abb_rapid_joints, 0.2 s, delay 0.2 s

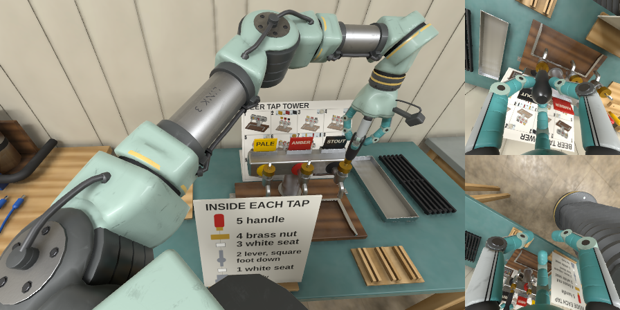R joints 120 54 -98 119 -107 118 63, 396 -260 369, 0 0 -100, -79 62 0, 35, tips 0 -25 147, 22 13 147, -22 13 146. L joints 109 16 -112 56 -98 104 -166, 632 149 311, 0 0 -100, -98 -18 0, 26, tips 0 21 146, 19 -11 146, -18 -10 147. Torso joints 387. Base. Head 45 42. Camera 86 58 668, 52 53 -67, 71 -71 0
T_ROB_R: MoveAbsJ [120.2,54.5,-97.9,119.2,-106.8,118.0,62.9], vmax, fine, tool0;
T_ROB_R: g_MoveTo 35.4;
T_ROB_R: Set_thumb [0.0,-25.4,147.0];
T_ROB_R: Set_index [22.3,12.9,146.9];
T_ROB_R: Set_middle [-22.3,13.1,146.5];
T_ROB_L: MoveAbsJ [108.6,16.0,-112.4,55.9,-98.4,104.1,-166.4], vmax, fine, tool0;
T_ROB_L: g_MoveTo 26.3;
T_ROB_L: Set_thumb [0.0,20.5,146.3];
T_ROB_L: Set_index [19.2,-10.8,146.0];
T_ROB_L: Set_middle [-18.1,-10.4,146.5];
Set_torso [386.9];
Set_base [0.0,0.0,0.0];
Set_head [44.9,41.9];

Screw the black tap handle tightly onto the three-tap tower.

T_ROB_R: Set_thumb [0.0,-25.5,147.0];
T_ROB_R: Set_index [22.3,13.1,146.9];
T_ROB_R: Set_middle [-22.7,13.5,146.7];
T_ROB_L: MoveAbsJ [108.6,16.0,-112.3,55.8,-98.7,104.4,-159.1], vmax, fine, tool0;
T_ROB_L: g_MoveTo 29.8;
T_ROB_L: Set_thumb [0.0,23.0,146.2];
T_ROB_L: Set_index [21.3,-11.9,146.0];
T_ROB_L: Set_middle [-20.6,-11.4,146.6];
